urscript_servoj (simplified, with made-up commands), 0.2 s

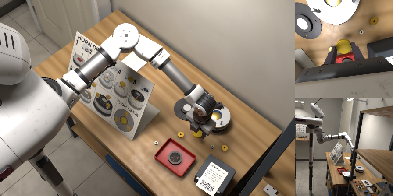R joints -3 106 114 96 76 66 -88, 652 -342 878, 2 0 -100, 3 -100 0, 45. Torso joints 675. Base. Camera 62 -655 2195, 36 37 -85, 70 -72 -1
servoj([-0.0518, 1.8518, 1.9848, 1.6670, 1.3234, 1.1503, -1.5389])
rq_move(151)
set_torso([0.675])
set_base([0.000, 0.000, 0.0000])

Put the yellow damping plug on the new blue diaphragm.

servoj([-0.0544, 1.8731, 1.9389, 1.5490, 1.2552, 1.2308, -1.4181])
rq_move(162)
